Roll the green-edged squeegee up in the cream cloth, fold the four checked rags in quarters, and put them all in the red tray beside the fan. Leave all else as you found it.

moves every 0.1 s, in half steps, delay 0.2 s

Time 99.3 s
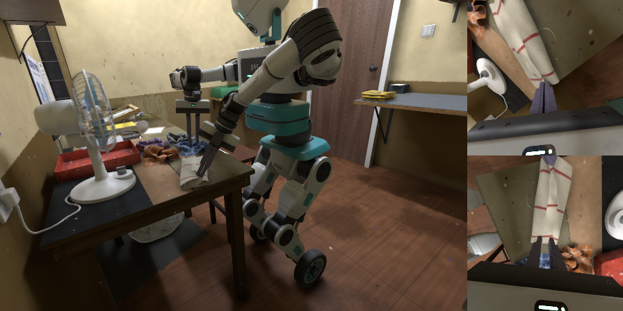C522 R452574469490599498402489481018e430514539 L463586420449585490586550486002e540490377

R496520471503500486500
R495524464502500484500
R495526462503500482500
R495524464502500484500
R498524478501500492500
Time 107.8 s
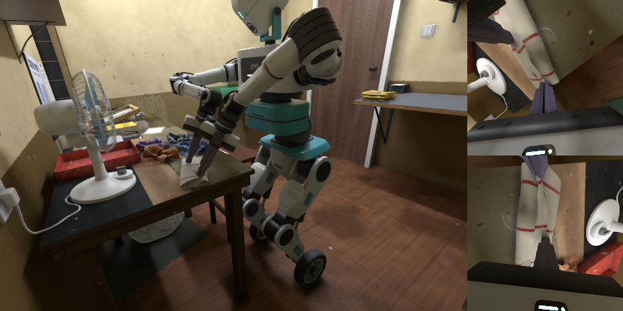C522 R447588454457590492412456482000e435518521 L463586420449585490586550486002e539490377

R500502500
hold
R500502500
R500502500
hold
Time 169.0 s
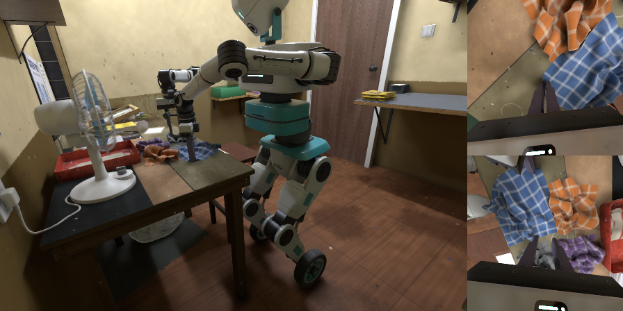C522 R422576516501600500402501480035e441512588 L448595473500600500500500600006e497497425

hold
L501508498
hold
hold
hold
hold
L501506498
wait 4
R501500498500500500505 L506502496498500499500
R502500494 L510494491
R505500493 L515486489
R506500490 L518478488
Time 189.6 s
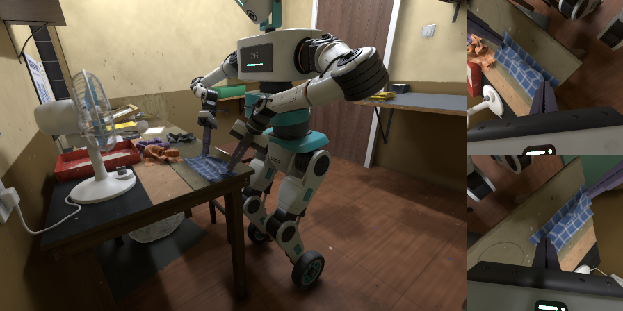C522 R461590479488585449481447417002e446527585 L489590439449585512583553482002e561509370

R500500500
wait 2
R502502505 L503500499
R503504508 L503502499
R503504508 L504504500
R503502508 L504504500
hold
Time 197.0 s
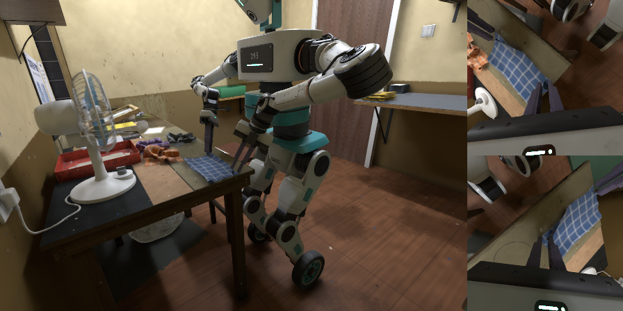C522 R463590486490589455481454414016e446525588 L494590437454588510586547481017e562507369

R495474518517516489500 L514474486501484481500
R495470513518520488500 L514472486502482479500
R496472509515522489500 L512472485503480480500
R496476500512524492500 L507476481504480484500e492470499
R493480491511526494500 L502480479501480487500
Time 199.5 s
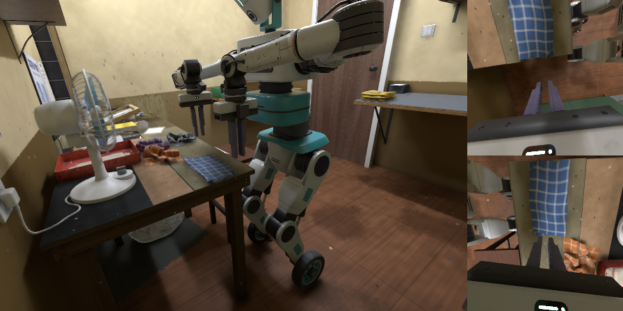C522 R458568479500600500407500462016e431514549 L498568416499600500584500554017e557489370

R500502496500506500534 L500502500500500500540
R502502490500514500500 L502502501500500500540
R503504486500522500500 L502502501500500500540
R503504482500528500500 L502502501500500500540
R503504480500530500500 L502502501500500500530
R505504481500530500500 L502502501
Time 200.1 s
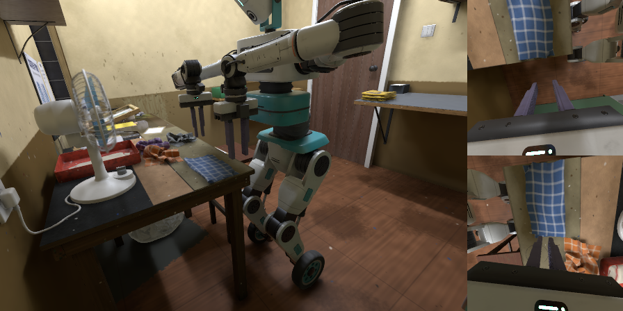C522 R458569478500600500404500471016e431515547 L498569416499600500584500554051e557489370

R505506481500532500500 L502502501
R504506478500530500500 L502502501
R503504480500530500500 L502502501
R503504480500530500500 L502504501
R503504480500530500500
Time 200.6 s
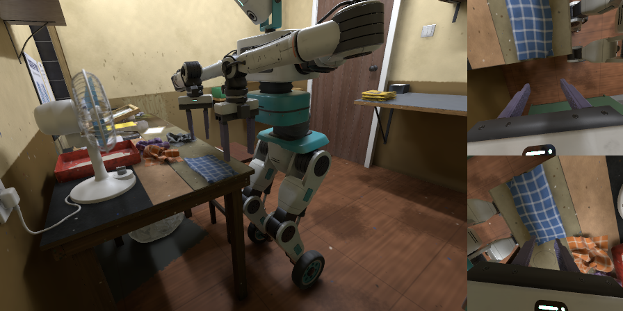C522 R459570472500600500400500500050e432516541 L498569416499600500584500554081e557489370

R503506480500530500500 L501502503
R505506481500530500500e500490483 L503502503
R505504481500530500500e498478484
R504502478497530501500e500486483 L502502501
R504504478498530499500 L502504501
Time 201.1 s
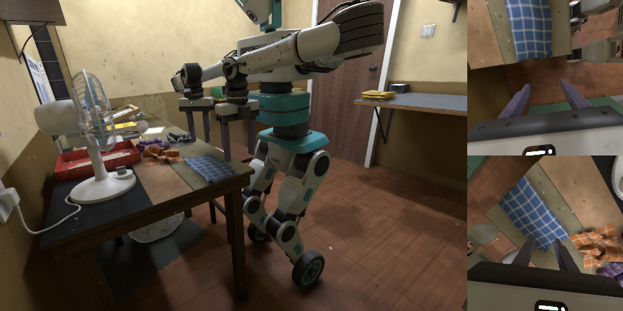C522 R460572467500600501404500529050e433517535 L499570417499600500584500554081e557489370

R503506480500530500500 L504504501
R503506480500530500500
R505506481500530500500 L503504503
R505506481500530500500 L502506505504500501500
R506510479500530500500 L505514508512500507500
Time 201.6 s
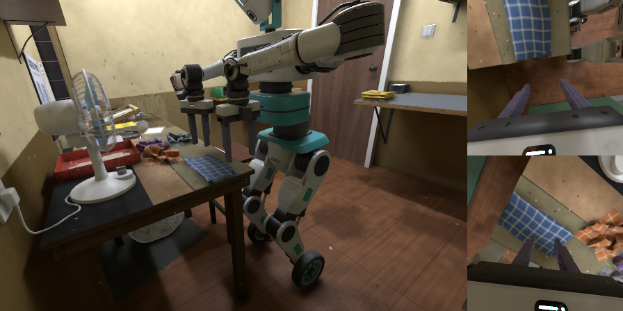C522 R461573461500600500417500555050e434516530 L500571417499600500584500554081e557490370

R508514479498530499500 L510522513522500515500
R510518480498530499500 L511528517526500516500
R508518479500528500500 L511526517526500516500
R506514483500522500500 L506518513518500514500
R504508489499516502500 L505512508513500509500
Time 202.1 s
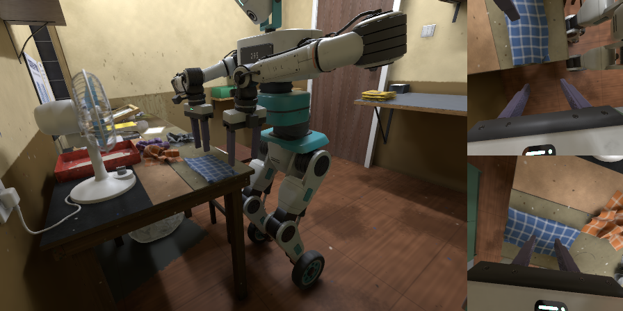C522 R463576455500600500436500577050e436519525 L502575420491599514584500554081e568495368

R501504496
R500502500500502500500
hold
hold
L512492470496500499460
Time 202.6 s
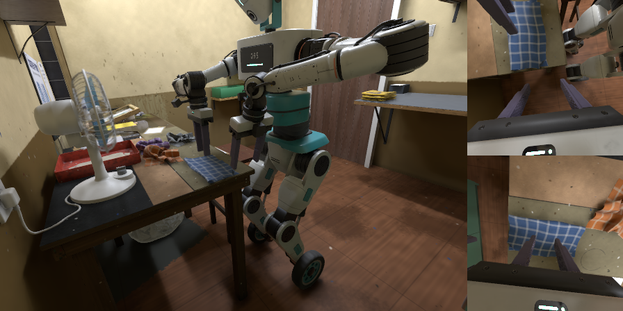C522 R464579453500600500447500585050e437521522 L503578422484595525584500554081e577498368

Re501500498 L524482438495500496500e544486504
L530478428493500495500
L529478430493500495500
L527478429493500495500
L526480433493500495500
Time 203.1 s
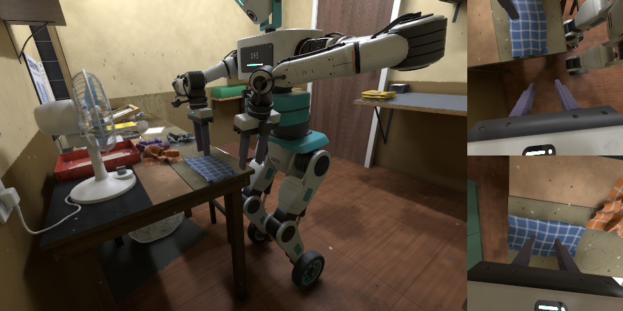C522 R464578453500600500447500585050e437521522 L508575410486597521584500554043e585496369

L516486459495500496500
L505496487
hold
hold
L500500500
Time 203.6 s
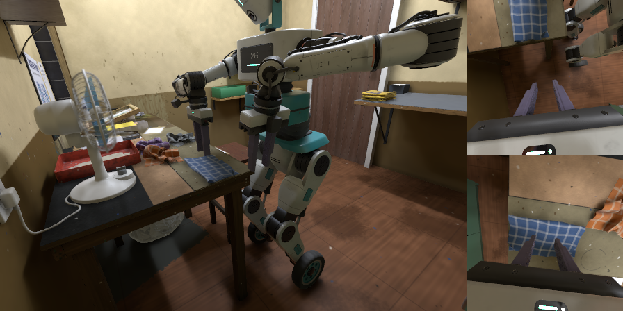C522 R464578453500600500447500585050e437521522 L512571398489598518584500554041e593496371

hold
R503502497500496500500
R507504494500490500500
R513508490500482500500
R518512486500474500500
R522514483500470500500
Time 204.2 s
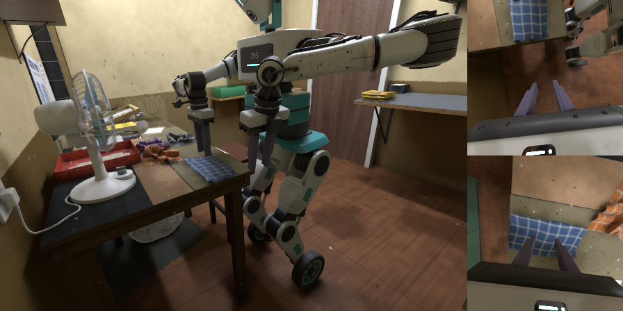C522 R465579452500600500442500582050e438521521 L512571398489598517584500554041e592496371

R522512481500470500500
R524512483500470500500
R522514483500470500500
R522514483500470500500e507494481
R522512483500470500500
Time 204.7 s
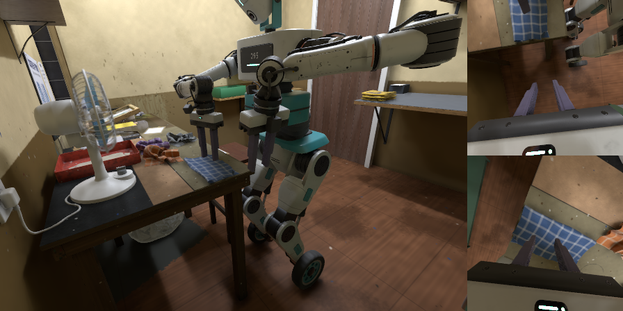C522 R471583447500600500422500562050e440522516 L512571398489598517584500554041e592496371

R522512483500470500500
R524514483498470499500
R521516485498474499500
R518518488500480500500
R514524491500488500500
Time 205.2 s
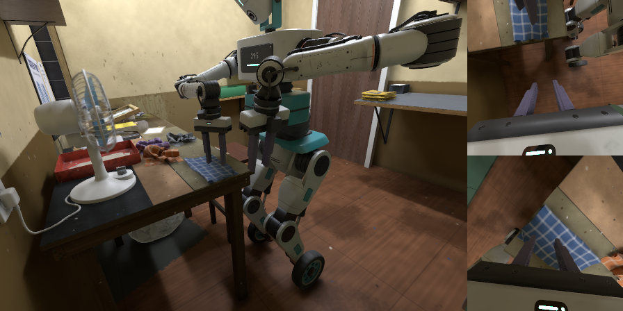C522 R477586442500600500407500538050e443521510 L512571398489598517584500554041e592496371

R512528492
R514524492
R520516493500500500500
R526510493
R531504493
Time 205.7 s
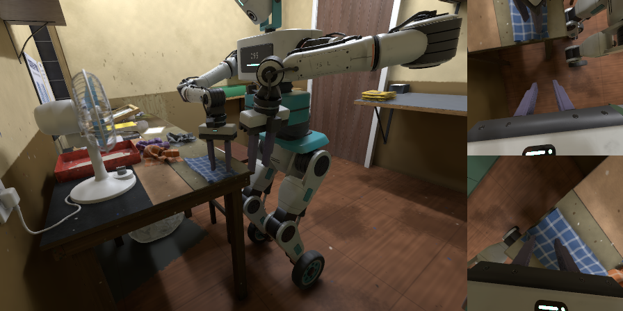C522 R481593440500600500405500530050e446524507 L512571398489598517584500554041e592496371

R533500493
R533500493
R525494497500504500500
R510478502500510500500
R495470509500516500500
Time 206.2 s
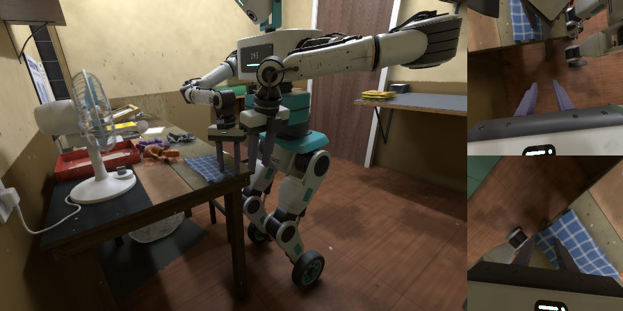C522 R489594438500600500405500531050e450526503 L512571398489598517584500554041e592496371

R484472513500520500500
R474480518500524500500
R466488521500528500500
R462496526500530500500
R461498528500530500500
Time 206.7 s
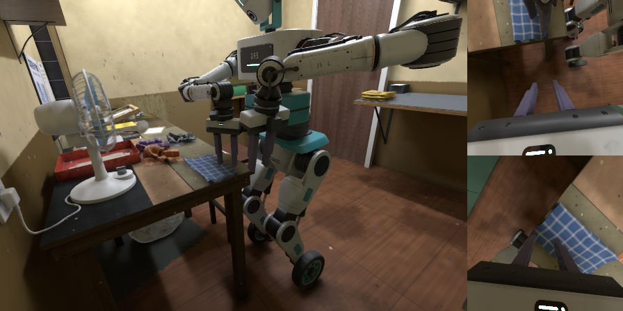C522 R486587441499600500412500547050e448524505 L512571398489598517584500554041e592496371

R459498527500530500500e477496536
R460498525500530500500
R462498526500530500500
R462498526501530498500
R465504525503528499500
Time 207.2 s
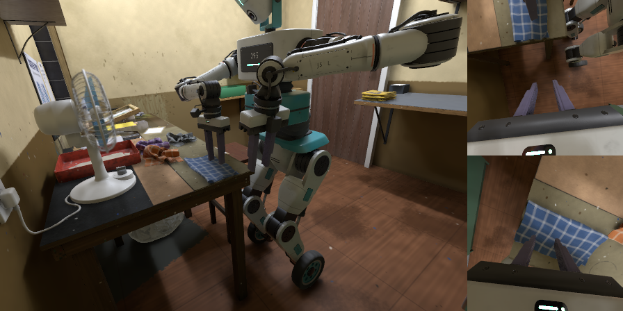C522 R475586449499600499429500571050e442524515 L512571398489598517584500554041e592496371

R474518522502522501500
R483524517500514500500
R491520512500508500500
R495514507500506500500
hold
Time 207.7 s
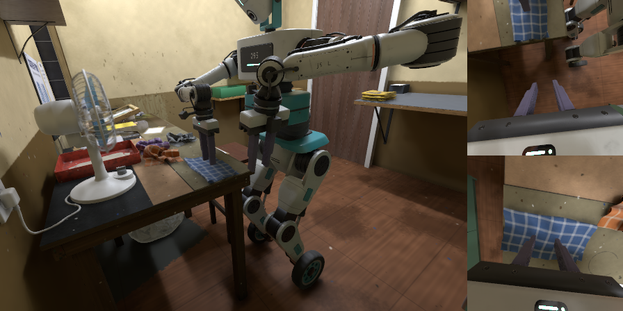C522 R468590454500600500445500584050e439526523 L512571398489598517584500554041e592496371

hold
R500500500
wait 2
R500506500
R500512500
R498516499
R499514497
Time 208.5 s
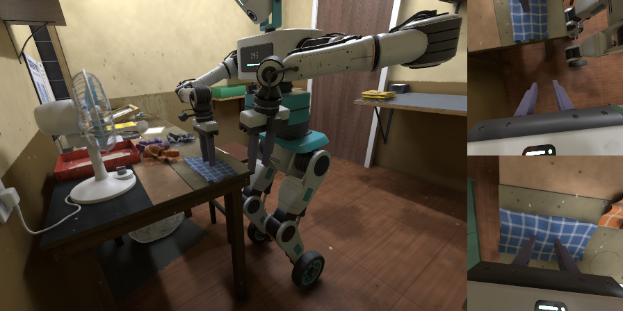C522 R468591455500600500447500585050e439528525 L512571398489598517584500554041e592496371

R501510498
hold
hold
hold
hold
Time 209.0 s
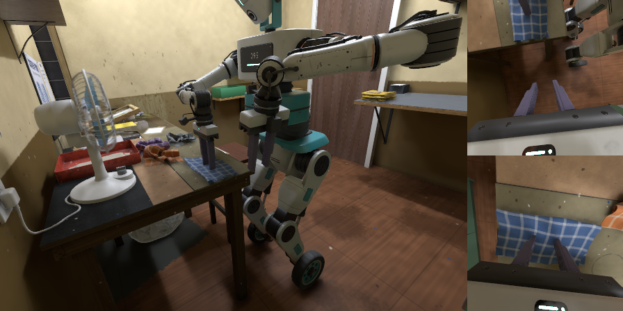C522 R468594455500600500447500585050e440529525 L512571398489598517584500554041e592496371

R499504502
R499506502
R500508500
R500508500
hold
R500508500
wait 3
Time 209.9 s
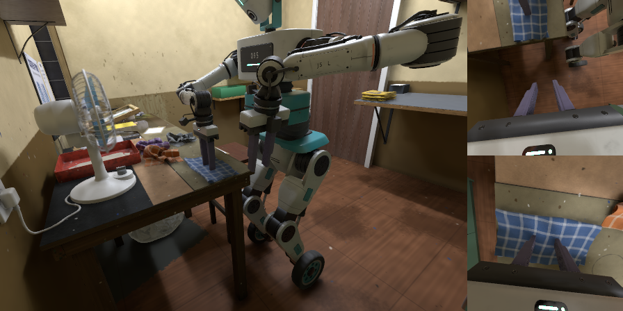C522 R468595455500600500447500585050e440529525 L512571398489598517584500554041e592496371

R500508500500500500495
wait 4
R500508500500500500495
hold
R499508502500500500495
hold
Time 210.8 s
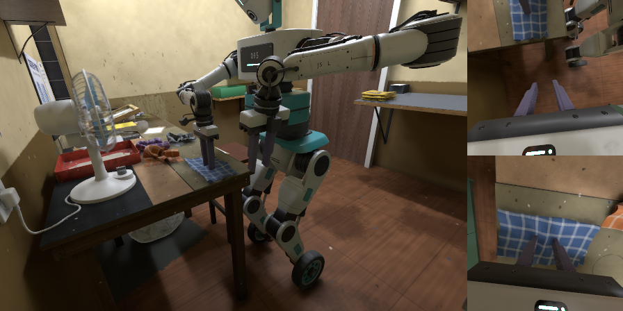C522 R468595455500600500447500585040e440529525 L512571398489598517584500554041e592496371

R499508502500500500495
hold
R500508500500500500495
hold
R502508501500500500495
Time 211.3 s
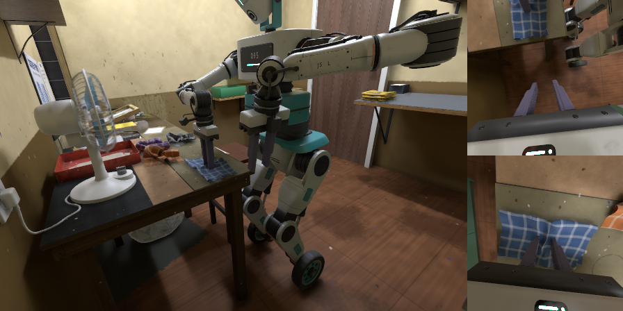C522 R467595455500600500447500585026e440529525 L512571398489598517584500554041e592496371

hold
R499508502500500500495
hold
R499510502501500498495
hold
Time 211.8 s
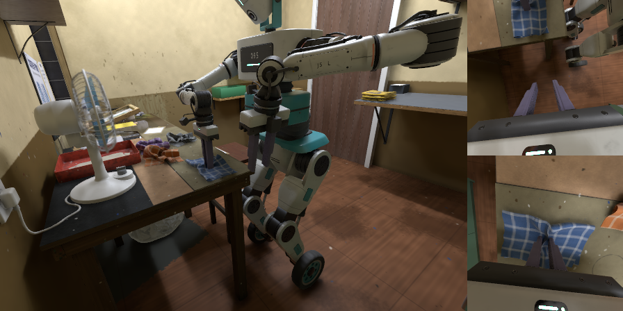C522 R467595455499600499447500585017e440529525 L512571398489598517584500554041e592496371

R502508501502500501496
hold
R499508502500500500497
hold
hold
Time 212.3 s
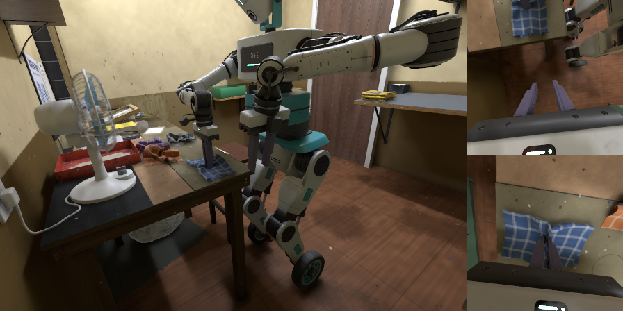C522 R468595455499600500446500584004e440529524 L512571398489598517584500554041e592496371

hold
R499510502502500501497
hold
hold
hold
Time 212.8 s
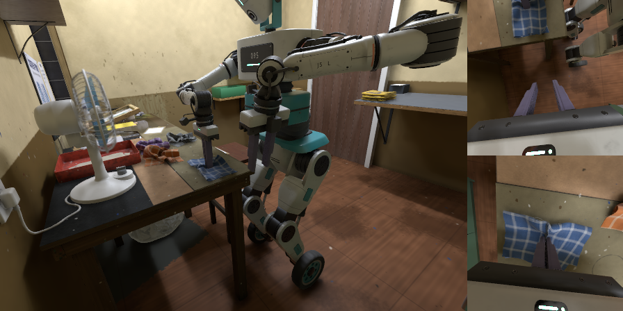C522 R468595455499600500446500584003e440529525 L512571398489598517584500554041e592496371

hold
R499508502501500498504
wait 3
R499510502
hold
hold
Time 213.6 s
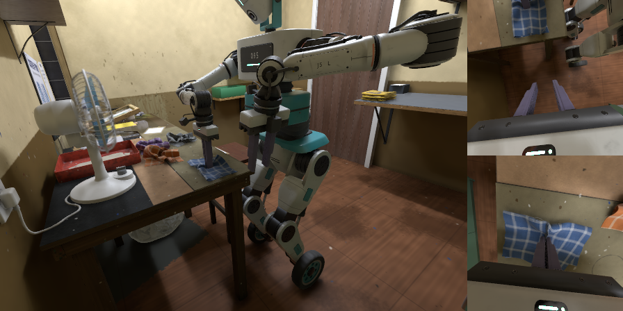C522 R468595455500600500446500584003e440529525 L512571398489598517584500554041e592496371

hold
hold
R499496502
R499482502
R500464500500502500500
R502450501
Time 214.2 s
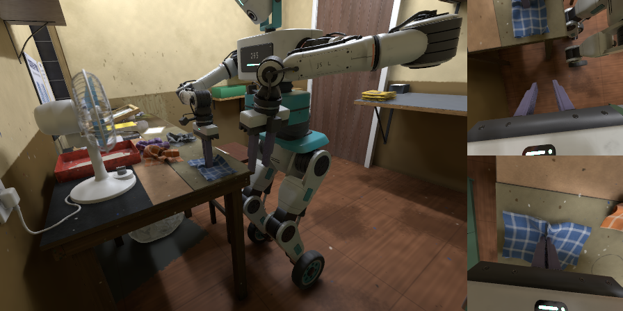C522 R467594455500600500446500584003e440529525 L512571398489598517584500554041e592496371

R501446503
R500446500
R500448500
R500448500
R500446500e488456491
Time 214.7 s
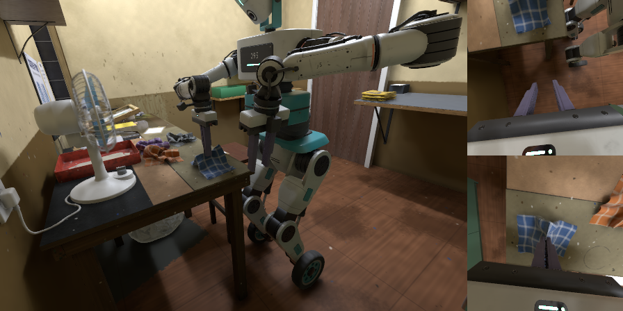C522 R468580455500600500447500585003e438524524 L512571398489598517584500554041e592496371

R499448502502498501500e486446492
R493458506502488501500e489458500
R487466512501478498500e485458516
R483470515501472498500e483454521
R483472517500472500500
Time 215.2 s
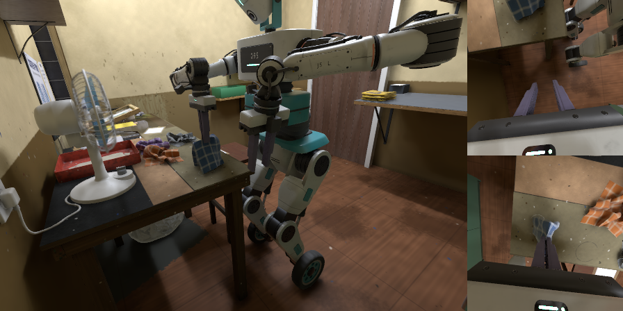C522 R467567456500600501441499581003e435514522 L512571398489598517584500554041e592496371

R483472517500472500500
R481472516500470500500
R481474516500470500500
R483474515502472501500
R487478512502476501500e496476511
